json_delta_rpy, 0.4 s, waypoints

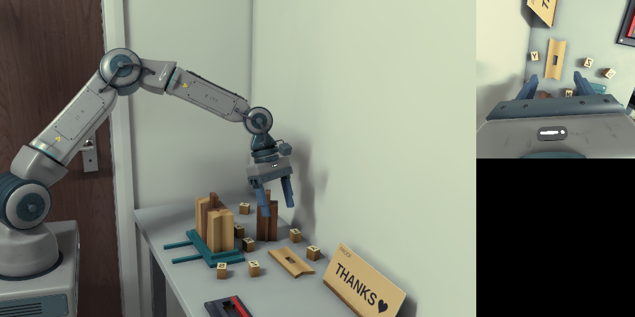R 669 -29 142, 17 -31 -94, -91 -42 -3, 73. Camera 257 -1215 703, 24 91 -33, 97 -25 1

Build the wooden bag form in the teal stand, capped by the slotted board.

{"arm": {"position": {"x": 17.7, "y": -5.1, "z": -88.8}, "rotation": {"roll": 5.0, "pitch": 4.4, "yaw": -13.6}}}
